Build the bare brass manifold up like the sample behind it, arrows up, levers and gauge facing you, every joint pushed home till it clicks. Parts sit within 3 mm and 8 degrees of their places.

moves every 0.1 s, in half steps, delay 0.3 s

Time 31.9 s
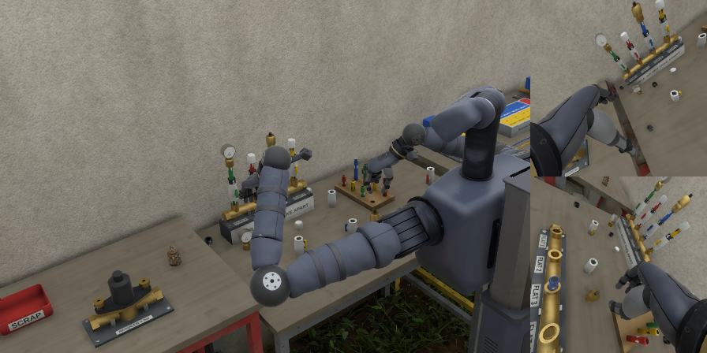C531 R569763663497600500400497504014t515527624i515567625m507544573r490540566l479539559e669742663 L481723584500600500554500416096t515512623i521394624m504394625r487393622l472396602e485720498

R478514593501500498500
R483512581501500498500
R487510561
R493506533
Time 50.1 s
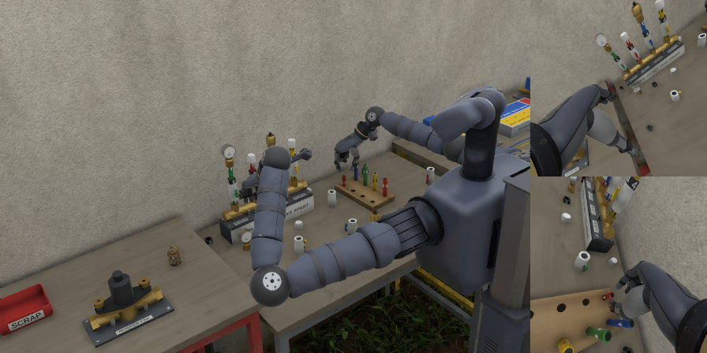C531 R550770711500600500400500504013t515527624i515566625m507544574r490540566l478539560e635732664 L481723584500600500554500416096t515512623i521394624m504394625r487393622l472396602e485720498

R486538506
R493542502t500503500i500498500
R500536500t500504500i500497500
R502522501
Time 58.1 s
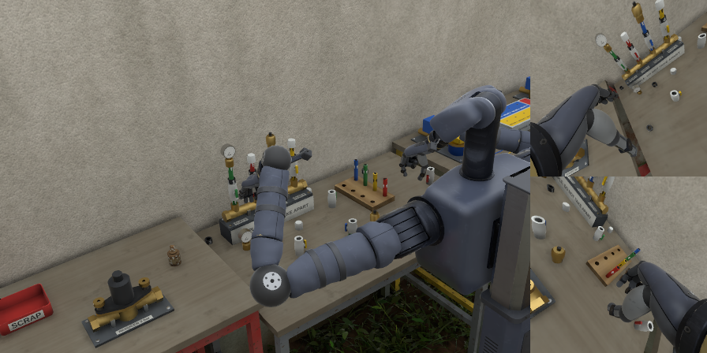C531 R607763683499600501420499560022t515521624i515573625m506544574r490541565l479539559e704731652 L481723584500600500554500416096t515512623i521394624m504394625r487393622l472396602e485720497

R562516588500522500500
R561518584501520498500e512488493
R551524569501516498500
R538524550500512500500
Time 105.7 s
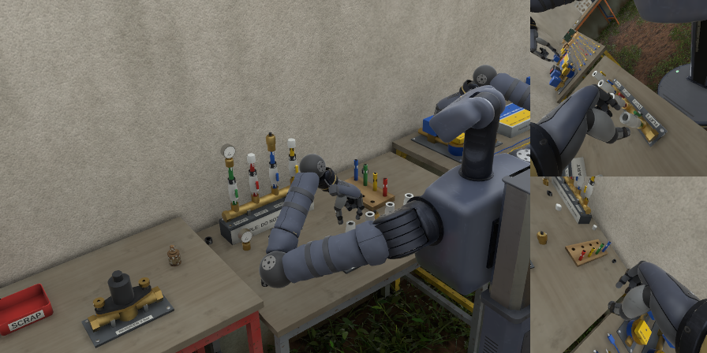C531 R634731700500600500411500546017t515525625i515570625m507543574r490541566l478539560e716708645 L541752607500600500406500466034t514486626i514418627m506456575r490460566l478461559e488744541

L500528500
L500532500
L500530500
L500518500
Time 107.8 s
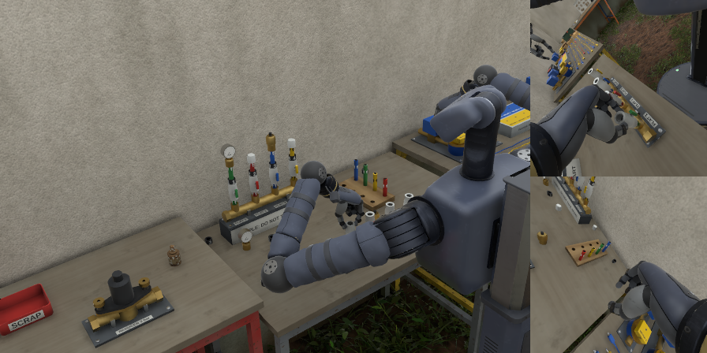C531 R634731699500600500411500546017t515525625i515570625m507543574r490541566l478539560e716708645 L542758607500600500405500468010t515471623i516436625m506456569r490460561l479460556e489747539

L500500500500528500500
L499500498499526502500t499480493m500500497r500499498l500499498
L499500498500518500500
hold
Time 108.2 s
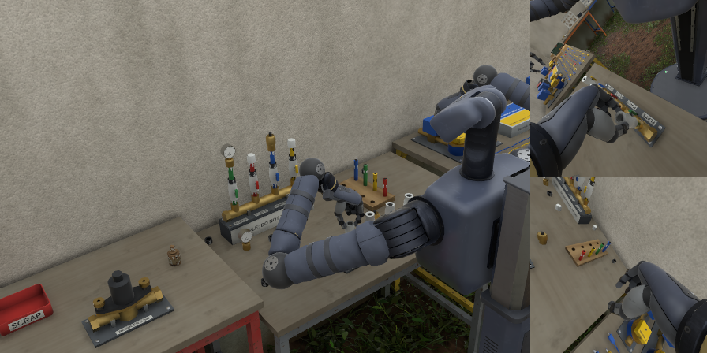C531 R634731700500600500411500546017t515525625i515570625m507543574r490541566l478539560e716708645 L542758607500600500401500487010t518471624i515436625m506456566r490460558l479460553e490747544

Lt497480493m500499499r499499499l500499499
hold
hold
Lr500498499
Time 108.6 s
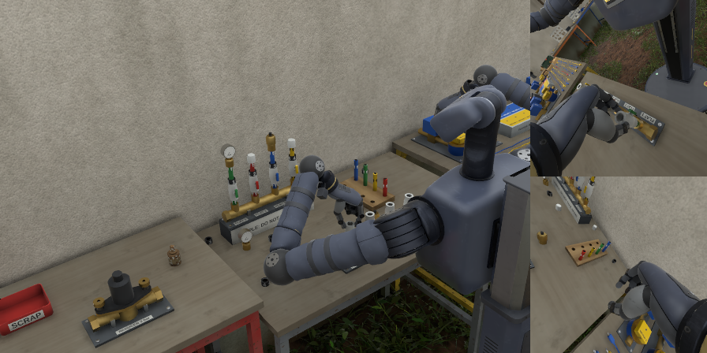C531 R634731700500600500411500546017t515525625i515570625m507543574r490541566l478539560e716708645 L541758607501600500400501497010t518471624i515436625m506456563r490459557l478459552e490747546

hold
Lt498485495i503517494r500499500
Lt500495499i501506499r500501500
Lt501501500i500499500
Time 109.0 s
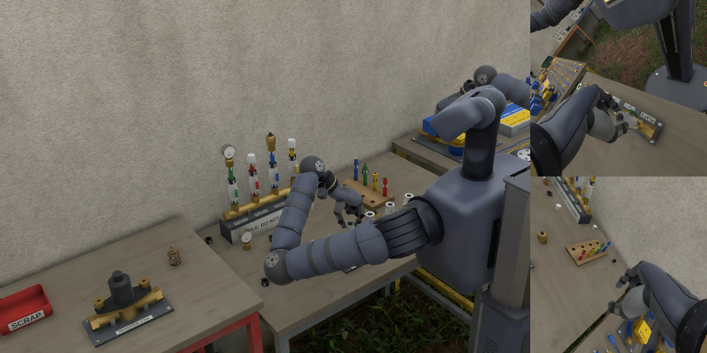C531 R634731699500600500411500546017t515525625i515570625m507543574r490541566l478539560e716708645 L541758607501600500400501497010t517471623i515436625m506455563r490458556l478458551e490747546

Lt501502500i500498500r500501500
L500500500t500503500i500497500
Lt500504500i500496500
Lt499505500i500495500m500501505r500501502l500502504
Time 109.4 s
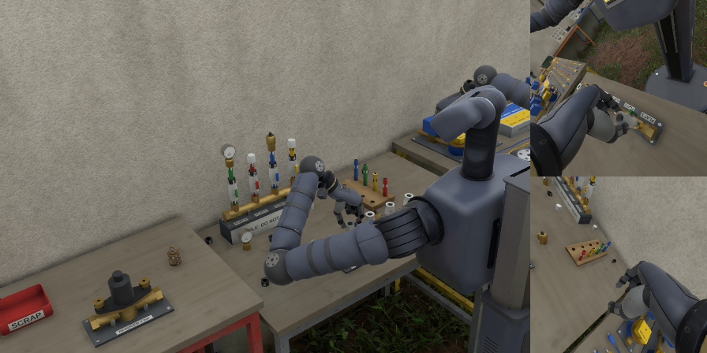C531 R634731699500600500411500546017t515525625i515570625m507543574r490541566l478539560e716708645 L541758607501600500400501497012t517472624i515434625m506455563r490458556l478458551e490747546

Lm500502507r500501506l500501503
Lt498503500m500502508r500501505l501502506
Lt499502501i500499500m500500506l500500503
L500498500m500499505r500499504l500500503
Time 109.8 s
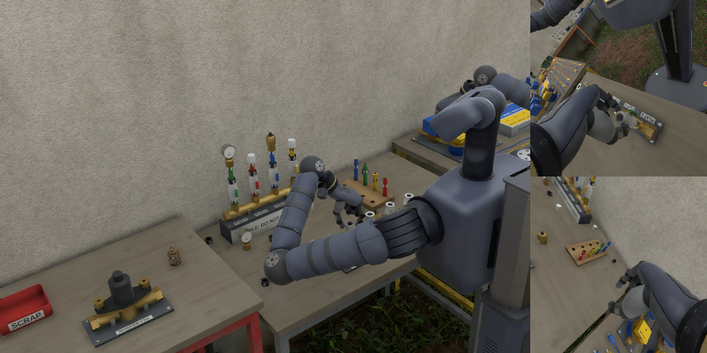C531 R634731699500600500411500546017t515525625i515570625m507543574r490541566l478539560e716708645 L541758607500600500400500497019t517477624i515429625m506456565r490459557l478459553e490747546

L500486500m500500502l500500502
L500472500m500499502
L500464500r500500502
L500464500l500500501
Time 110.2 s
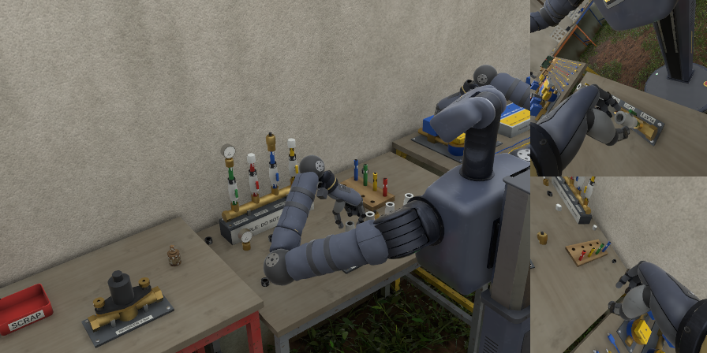C531 R634731699500600500411500546017t515525625i515570625m507543574r490541566l478539560e716708645 L541758607500600500400500497022t515479624i515427625m506457572r490460562l478460557e490747546

L501476498r500501501
Lr500501501l501501501
hold
hold
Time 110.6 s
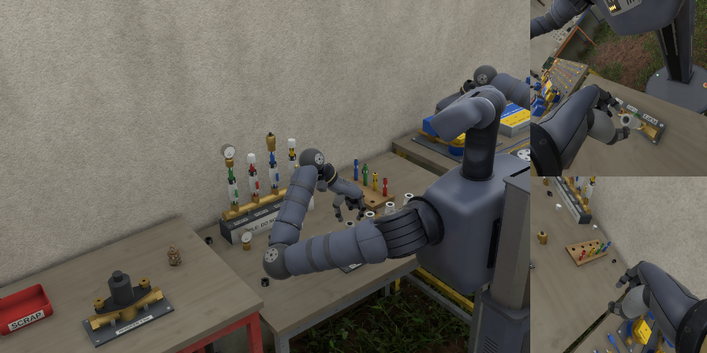C531 R634731699500600500411500546017t515525625i515570625m507543574r490541566l478539560e716708645 L542751607500600500400500497022t515479625i515427625m506456574r490459565l478460559e489744549

L498504501
L498506501
hold
L500504500
L500514500
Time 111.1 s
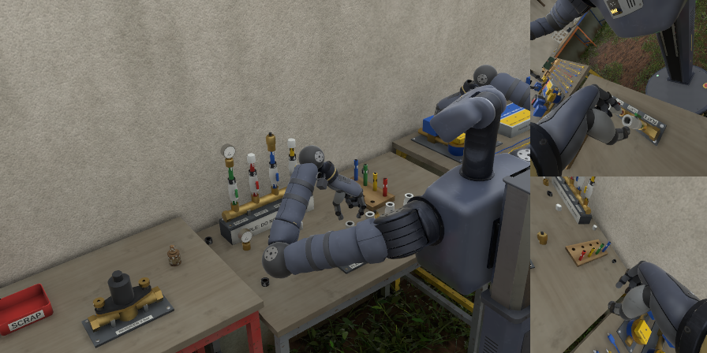C531 R634731699500600500411500546017t515525625i515570625m507543574r490541566l478539560e716708645 L541751607501600500400501497022t515479625i515427625m506456574r490460566l479461559e489744549

L501526498
L501532498
L500530500
L500520500
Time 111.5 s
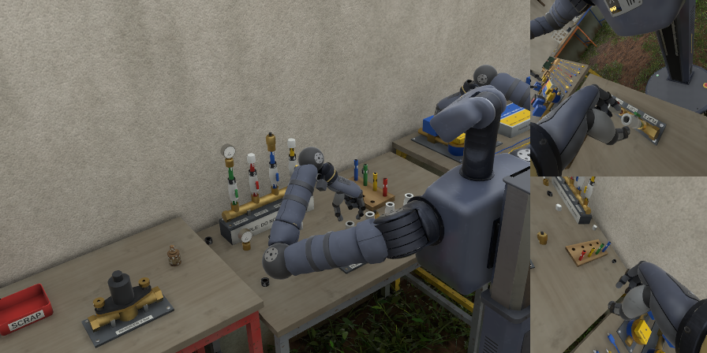C531 R634731699500600500411500546017t515525625i515570625m507543574r490541566l478539560e716708645 L541752607500600500400500497022t515479625i515427625m506456574r490460566l479461559e489744548

hold
hold
Lt500496500i500504500
Lt500495499i501503500
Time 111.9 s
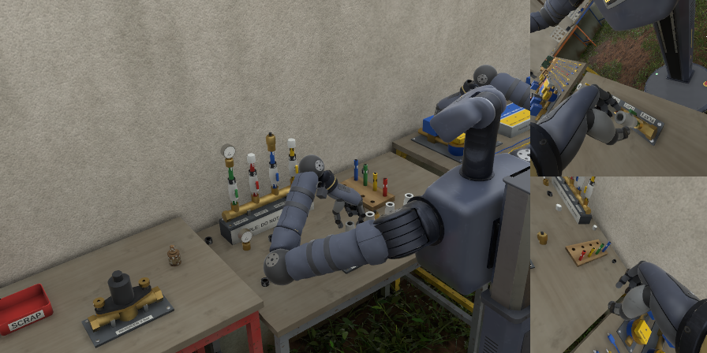C531 R634731699500600500411500546017t515525625i515570625m507543574r490541566l478539560e716708645 L541758607500600500400500497022t515479625i515427625m506456574r490460566l479461559e490747546

Lt500488497i501511498m500500498r500499498l500500498
Lt500497500i500502500m500501500r499500500l500500501
Lt500492499i500508499m500500498r500500498l500500499
Lt501486496i502514496m500500497r500500497l500500498
L500500500499498502500t502479493i503521493m500500497l501500497
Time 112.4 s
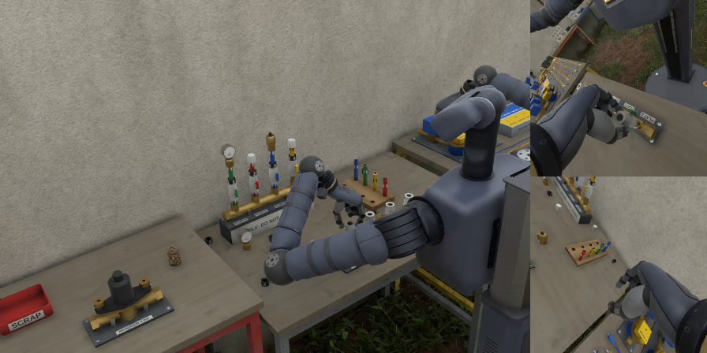C531 R634731699500600500411500546017t515525625i515570625m507543574r490541566l478539560e716708645 L541758607500600500400500497012t515472623i516433625m506456573r490460565l479461559e490747546

L500500500500486500500m500500497r500500497
L500500500500474500500t501479493i503522492m500500497r500500497l501499498
L501500498500470500500t502479493i503521493m500500497l501500498
L500498500500472500500m500500497r500500497l500500498
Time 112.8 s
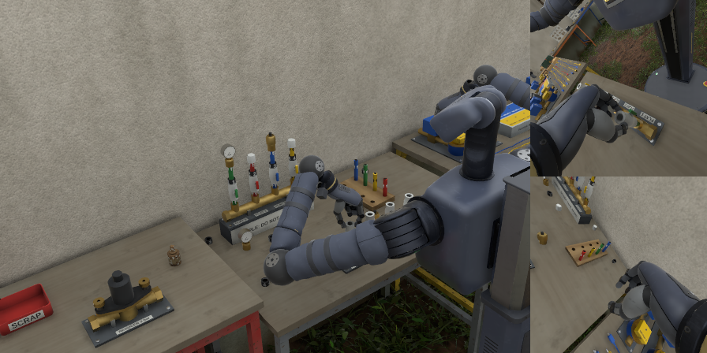C531 R634731699500600500411500546017t515525625i515570625m507543574r490541566l478539560e716708645 L541758607500600500400500497010t516470623i516434625m507456571r490460563l479461557e490747546

L499500502500482500500t505479493m500500497r500500497l500500498
L500500500500492500500
Lm500500497r500499498l500499498
L500500500
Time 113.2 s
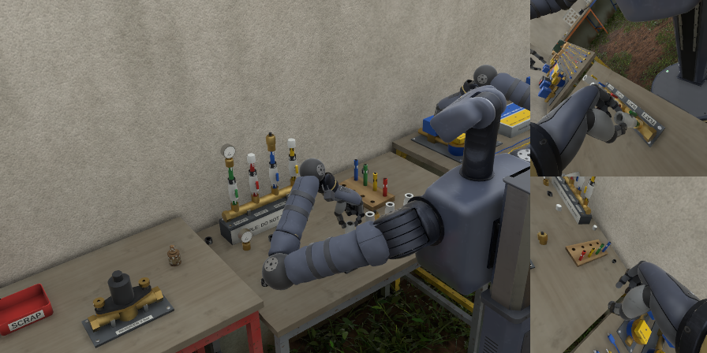C531 R634731699500600500411500546017t515525625i515570625m507543574r490541566l478539560e716708645 L541758607500600500403500476009t513470623i516435625m507456567r490460560l479461554e489747541

hold
Lt506479493m500499499r499499499l500499499
hold
Lt504484495i502515495r500499499
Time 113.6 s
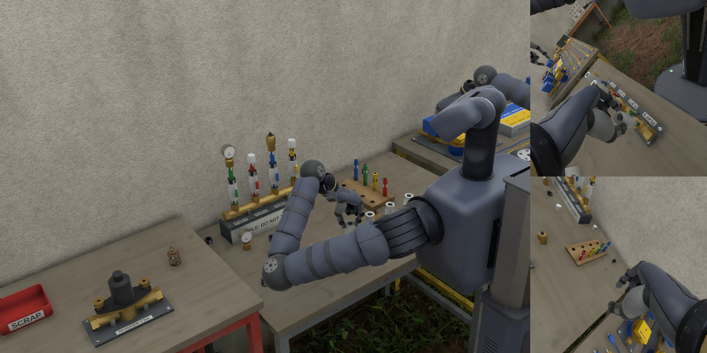C531 R634731699500600500411500546017t515525625i515570625m507543574r490541566l478539560e716708645 L541758607500600500403500474009t513470623i516435625m507456564r490459558l479460552e489747541

Lt501494499i501505499r501500500
Lt499501500i500499500m500501501l500501501
Lt499502500i500498500r500501501
Lt500503500i500497500
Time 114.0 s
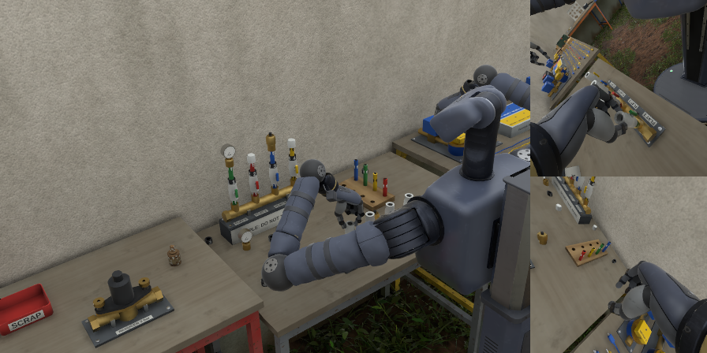C531 R634731699500600500411500546017t515525625i515570625m507543574r490541566l478539560e716708645 L541758607500600500403500474010t514470624i516435625m507455563r490458557l478459551e489747541

Lt500504500i500496500
Lt501506500i500495500m500500504r500500502l500500502
Li499497500m500500506r500499505
Li499498500m500501507l501501505
Lm500500506r500501503l501500503
L500498500t501501501m499500504r499500502l500500503
